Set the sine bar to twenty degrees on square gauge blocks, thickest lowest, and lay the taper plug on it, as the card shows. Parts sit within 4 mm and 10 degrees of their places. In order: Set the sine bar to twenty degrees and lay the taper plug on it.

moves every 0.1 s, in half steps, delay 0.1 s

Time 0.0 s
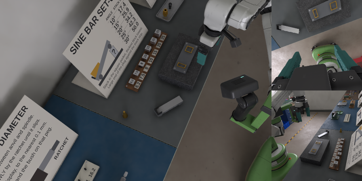C563 R553730403500600500558500581094e612712449

hold
E510500
E534502
E563503
E581504
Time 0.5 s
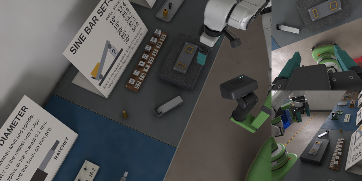C563 R553730403500600500558500581094e612712449

E578504
E554503
hold
hold
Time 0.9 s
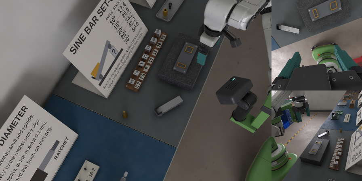C563 R553730403500600500558500581094e612712449

hold
hold
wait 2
R493504507
R485512519500498500492
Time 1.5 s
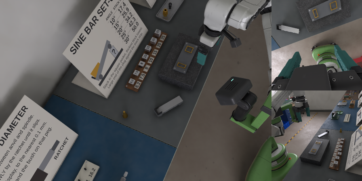C563 R553730404500600500558500581094e612713449

R469524537500496500500e492522511
R457534553500496500484e489528514
R446544565500496500500e482536516
R440548570500494500489e483532514
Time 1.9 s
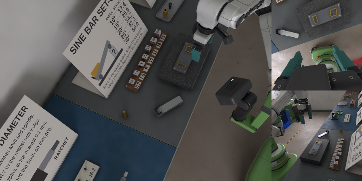C563 R545735412500600500557500582078e609718452

R439548572501494501500e490516507
R440548573501494501492e492508503
R439548575501494501500e480522506
R438548576501494501493e469530506
